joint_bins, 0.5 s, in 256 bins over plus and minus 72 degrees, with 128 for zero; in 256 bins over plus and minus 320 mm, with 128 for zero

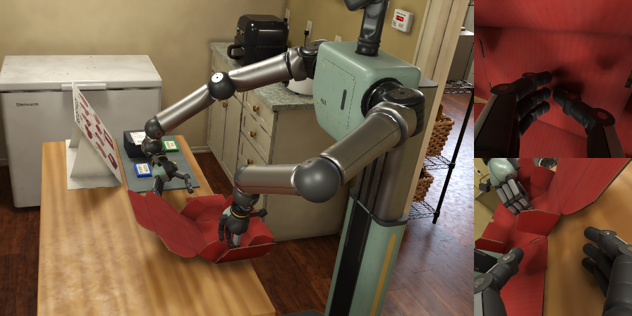R joints 67 30 -111 36 -51 79 121, 549 -203 916, -21 89 -39, 90 3 -43, 79, tips 0 -49 145, 23 48 147, 0 48 147, -23 47 147. L joints 77 31 -113 106 -43 -12 68, 428 22 881, 1 -37 -93, -1 93 -37, 1, tips 0 9 143, 23 -10 147, 0 -10 146, -23 -10 146. Torso joints 862. Base. Camera 893 1242 1821, -32 -84 -45, -95 31 9

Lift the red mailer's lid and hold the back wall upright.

128 123 127 126 129 129 130 160 128 128 128 128 128 128 128 128 128 128 128 128 128 128 128 128 128 128 128 55 128 128 128 128 128 128 128 128 128 128 128 128 128 128 128 128
